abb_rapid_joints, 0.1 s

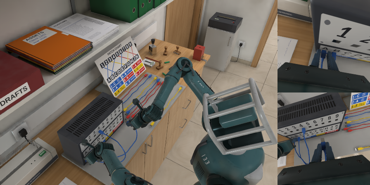R joints 125 34 -115 119 -108 82 105, 492 -159 214, 62 -23 -75, -34 -94 0, 14. L joints 101 8 -121 66 -99 38 52, 674 3 84, 60 -21 -77, -33 -94 0, 22. Torso joints 404. Base. Camera 244 627 1150, 18 -73 -66, -97 -24 0
T_ROB_R: MoveAbsJ [125.3,34.0,-115.0,119.5,-107.8,81.6,104.9], vmax, fine, tool0;
T_ROB_R: g_MoveTo 13.7;
T_ROB_L: MoveAbsJ [101.1,7.6,-121.5,65.9,-99.2,37.5,52.5], vmax, fine, tool0;
T_ROB_L: g_MoveTo 21.7;
Set_torso [403.6];
Set_base [0.0,0.0,0.0];

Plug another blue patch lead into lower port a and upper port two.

T_ROB_R: MoveAbsJ [125.4,33.9,-114.9,119.5,-107.7,81.7,104.9], vmax, fine, tool0;
T_ROB_R: g_MoveTo 0.0;
T_ROB_L: MoveAbsJ [104.9,9.2,-123.1,71.1,-99.2,37.7,55.6], vmax, fine, tool0;
